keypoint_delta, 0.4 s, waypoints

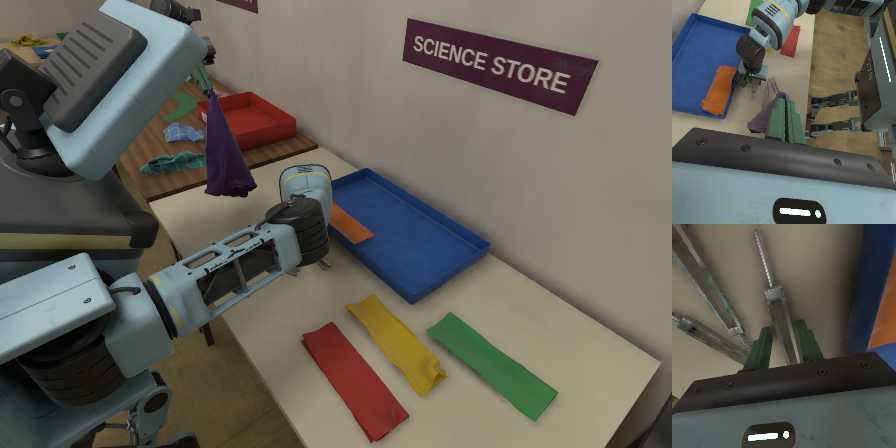R -57 692 782, 5 100 -5, 78 -1 62, 34. L -304 306 914, 47 64 -61, -79 0 -61, 2. Base. Camera 714, 1 62 79, 100 -2 0

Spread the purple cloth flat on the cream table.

R500500500 L500500500504500503496500497 B500500500
